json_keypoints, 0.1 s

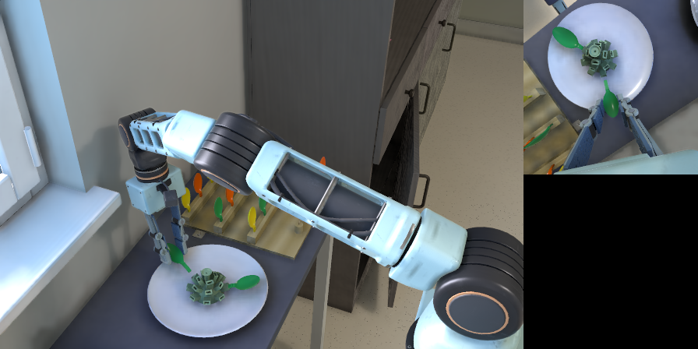R 607 -165 54, -18 8 -98, 36 93 1, 30. Base. Camera 81 586 968, 31 -72 -62, -92 -39 0
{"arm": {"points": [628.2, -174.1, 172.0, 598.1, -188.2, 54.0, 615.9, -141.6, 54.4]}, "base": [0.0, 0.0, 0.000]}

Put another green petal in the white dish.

{"arm": {"points": [625.3, -173.2, 171.0, 595.4, -187.0, 53.0, 612.9, -141.0, 53.4]}}
